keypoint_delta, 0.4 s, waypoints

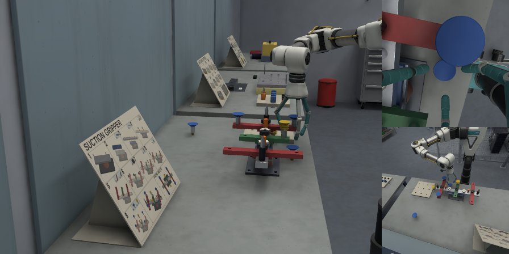R 389 498 1650, 0 100 0, 87 0 -50, 63, tips 0 -38 199, 33 19 199, -33 19 199. Base. Camera 603, 0 27 96, 100 0 0

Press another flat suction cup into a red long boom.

R500525500492500496506500504t500500500i500500500m500500500 B500500500
